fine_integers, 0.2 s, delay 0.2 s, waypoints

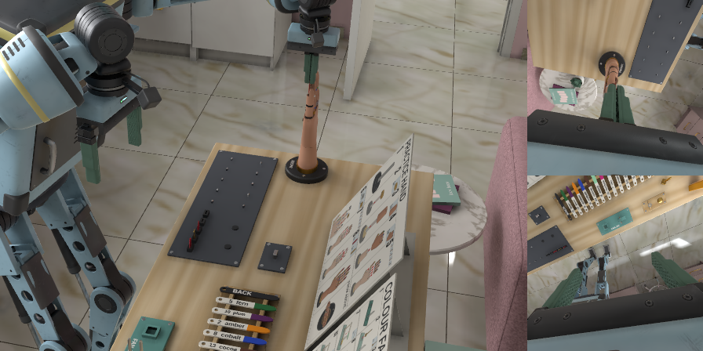R 401 -321 430, 0 0 -100, 0 -100 0, 110. L 488 357 279, -1 0 -100, -98 -20 1, 1. Base. Camera 1004 -1190 1100, -31 77 -56, 92 39 3
40089,-32131,42954,-31406,9,33,11000,48761,35692,27888,24260,-19903,-95,107,0,0,0

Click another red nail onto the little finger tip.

40131,-32174,42949,-31412,3,-1,11000,48876,35475,27330,24175,-20013,-87,7,-20,24,0
